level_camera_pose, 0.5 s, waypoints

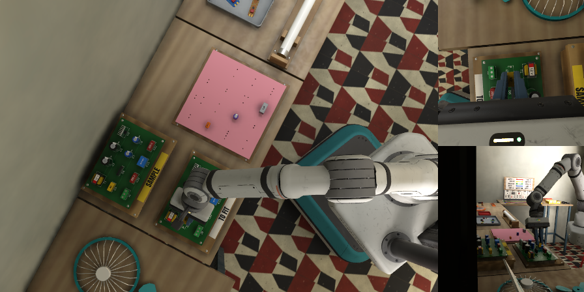R -99 1351 -88, -22 87 -43, -89 0 46, 11. Camera 1430, 0 100 9, 100 0 0
R475838228478587457411500546011

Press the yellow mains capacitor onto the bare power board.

R473847224477587456411500546000
